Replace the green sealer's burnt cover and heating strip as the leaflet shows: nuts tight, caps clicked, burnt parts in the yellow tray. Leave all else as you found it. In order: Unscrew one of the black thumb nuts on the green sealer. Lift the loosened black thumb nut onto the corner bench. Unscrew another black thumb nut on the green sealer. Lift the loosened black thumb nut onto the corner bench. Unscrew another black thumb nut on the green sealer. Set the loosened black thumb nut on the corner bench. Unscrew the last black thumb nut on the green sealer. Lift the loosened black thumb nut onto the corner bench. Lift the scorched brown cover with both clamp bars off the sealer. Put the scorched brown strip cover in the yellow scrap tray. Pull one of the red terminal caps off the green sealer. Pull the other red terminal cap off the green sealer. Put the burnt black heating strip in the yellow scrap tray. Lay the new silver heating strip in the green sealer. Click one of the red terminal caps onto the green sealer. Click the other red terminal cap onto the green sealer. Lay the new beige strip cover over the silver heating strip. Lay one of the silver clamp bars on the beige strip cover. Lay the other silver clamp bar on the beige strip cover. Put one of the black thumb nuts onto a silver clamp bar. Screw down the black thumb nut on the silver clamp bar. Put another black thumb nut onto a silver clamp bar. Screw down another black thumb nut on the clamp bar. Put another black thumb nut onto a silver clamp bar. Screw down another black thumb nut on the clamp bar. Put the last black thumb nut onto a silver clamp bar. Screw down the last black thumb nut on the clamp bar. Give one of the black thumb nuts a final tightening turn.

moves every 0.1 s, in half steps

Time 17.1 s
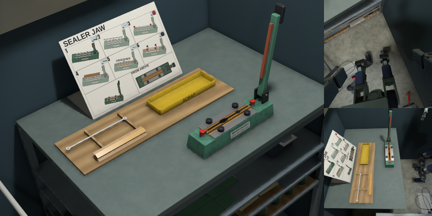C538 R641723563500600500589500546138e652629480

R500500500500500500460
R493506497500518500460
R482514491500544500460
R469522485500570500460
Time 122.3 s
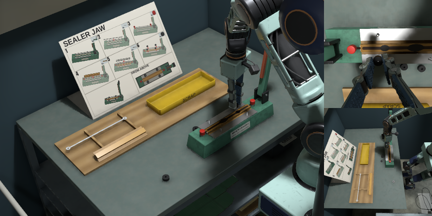C538 R544768593500600500449500414020e549644524

R500500500500386500500
R500500500500384500500
R500500500500386500500
R498500499500386500500
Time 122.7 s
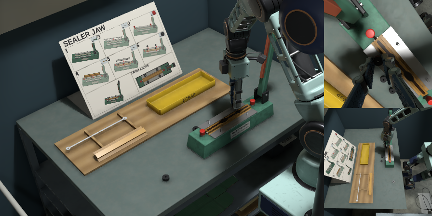C538 R544768593500600500522500402020e556642527

R498500499500386500500
R498500499500388500500
R500500500500386500500
R501500498498386499500
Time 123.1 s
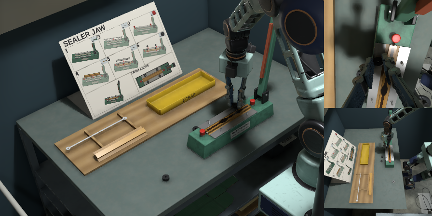C538 R543768593500600500593500463020e562640530

R501500498498386499500
R501500498499384497500
R501500498499384497500
R501500498499386497500
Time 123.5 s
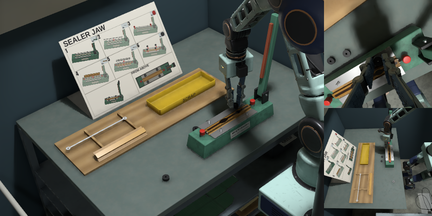C538 R543768593499600500593500538020e568640532

R501500498501388498500
R503500499501388498500
R503500499501386498500
R503500499501384498500
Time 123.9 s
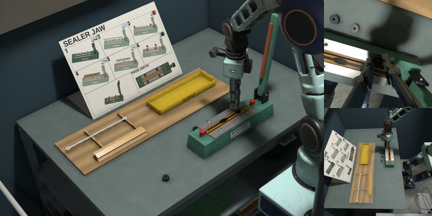C538 R543768593499600500532500595020e573640534

R503500499501392498500
R503500499501432498500
hold
hold
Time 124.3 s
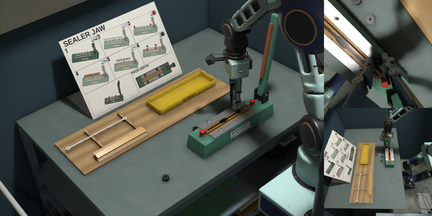C538 R543768593500600500481500598020e576640536

hold
R502500501500550500510
R502500501500600500500
R500500500500618500500
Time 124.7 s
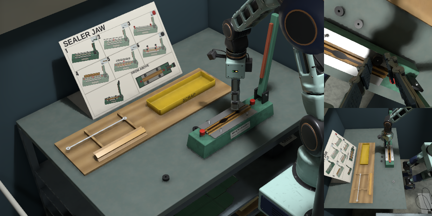C538 R543768593500600500528500596031e574640535

R500500500500622500500
R500500500500618500500
R500500500500620500500
R500500500500618500500
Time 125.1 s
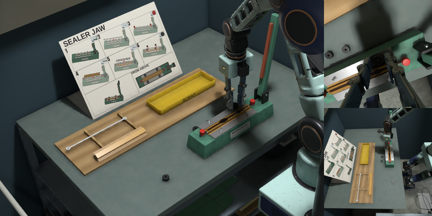C538 R543768593500600500593500538031e568640532

R500500500500620500500
R500500500500618500500
R500500500500618500500
R500500500500618500500
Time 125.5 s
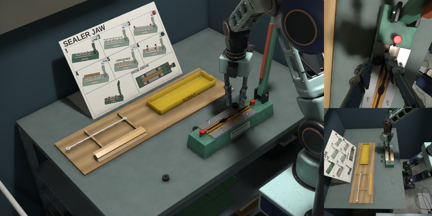C538 R543768593500600500592500461031e563640530

R500500500502618501500
R500500500502616501500
R500500500500618500500
R500500500500620500500
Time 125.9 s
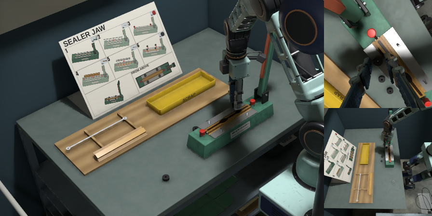C538 R543768593500600500516500401031e557641527

R498500499500618500500
R500500500500618500500
R499500502500602500481
R500500500500522500500
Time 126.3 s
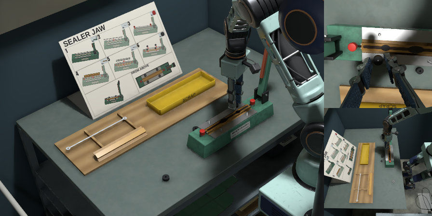C538 R543768593500600500444500417027e550643525

R501500498500432500500
R500500500500388500500
R500500500500380500500
R500500500500382500500
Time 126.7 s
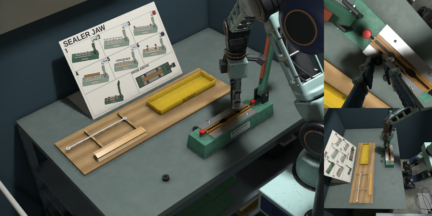C538 R543768593500600500521500402021e556642527

R500500500500382500500
R500500500500380500500
R500500500500382500500
R500500500500380500500
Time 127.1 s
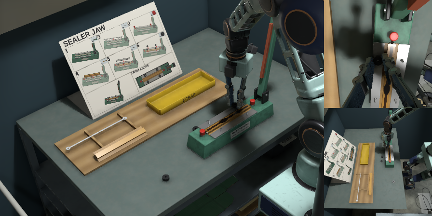C538 R543768593500600500590500456021e562640529

R500500500501382498500
R500500500501382498500
R500500500499382497500
R500500500499382497500
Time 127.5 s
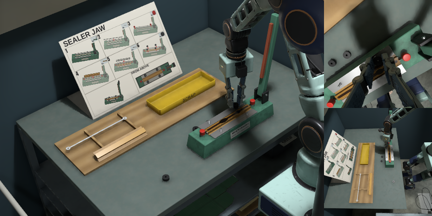C538 R543768593500600500591500542021e568639532

R500500500499380497500
R500500500501378498500
R500500500501382498500
R500500500500382500500
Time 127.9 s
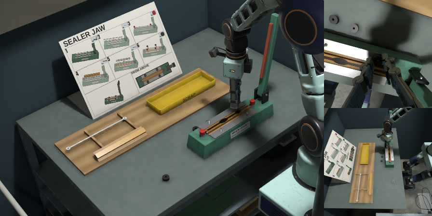C538 R543768593500600500522500597021e573640534

R500500500500390500500
R500500500500434500500
R500500500500476500500
hold
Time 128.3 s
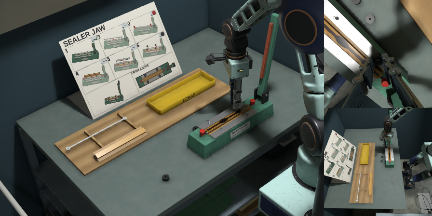C538 R543768593500600500481500598021e576640536

hold
R500500500500548500510
R500500500500596500509
R500500500500614500500
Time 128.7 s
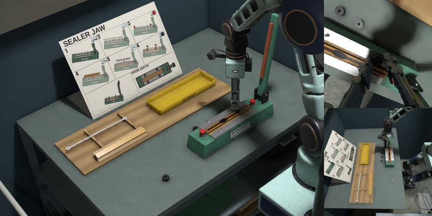C538 R543768593500600500526500596030e574640535

R500500500502616501500
R500500500502614501500
R500500500500616500500
R500500500500614500500
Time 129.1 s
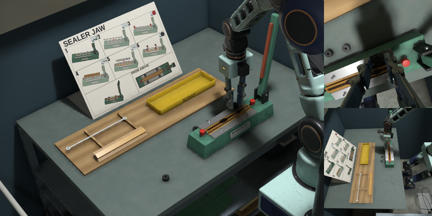C538 R543768593500600500591500542030e569639532

R500500500500614500500
R501500498499614502500
R500500500499616502500
R500500500500614500500
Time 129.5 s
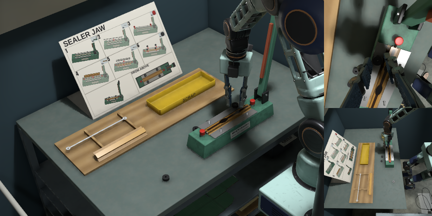C538 R543768593500600500591500458030e564640530

R500500500500614500500
R500500500500614500500e467506485
R500500500500614500500
R498500499500614500500
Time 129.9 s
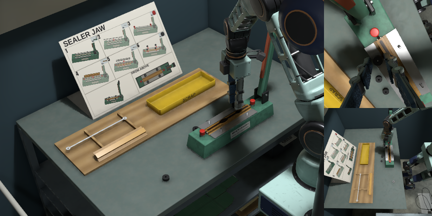C538 R543768593500600500527500404030e557641527

R500500500500612500500
R500500500500614500500
R500500500500614500500
R500500500500614500500
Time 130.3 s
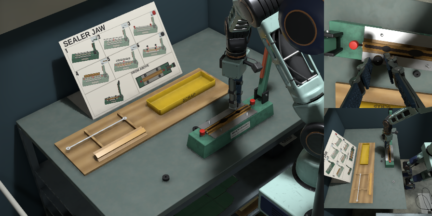C538 R543768593500600500445499417030e551643525

R500500500500600500482
R500500500501520498500
R500500500501432498500
R500500500500392500500
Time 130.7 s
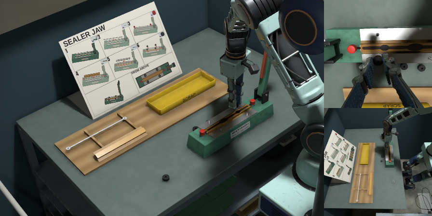C538 R543768593500600500448500414021e549644524

R500500500500386500500
R500500500500384500500
R500500500500386500500
R500500500500386500500
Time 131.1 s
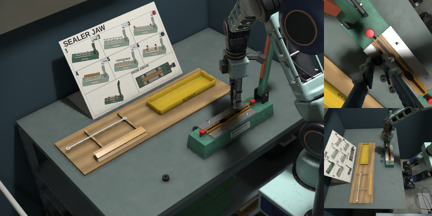C538 R543768593500600500532500405020e556641527

R500500500500384500500
R500500500498386499500
R500500500498386499500
R500500500498384499500
